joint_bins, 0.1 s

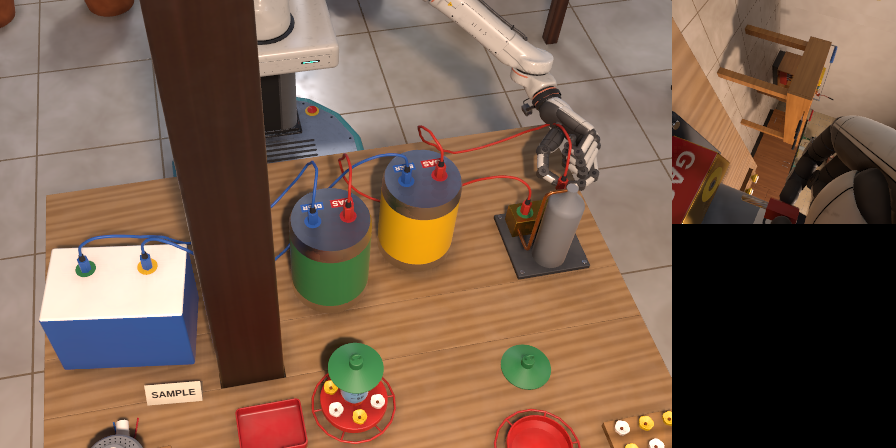R joints -53 63 56 -109 48 25, 758 570 149, 80 -46 -38, 50 87 0, 5, tips 24 48 154, 26 84 157, 9 65 88, -14 61 79, -32 60 71. Torso joints 459. Base. Camera 1821 -163 1563, -59 13 -79, 19 98 1

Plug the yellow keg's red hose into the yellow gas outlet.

128 130 128 126 128 130 0 128 128 128 128 128 128 128 128 128 128 128 128 128 128 128 128 128 128 128
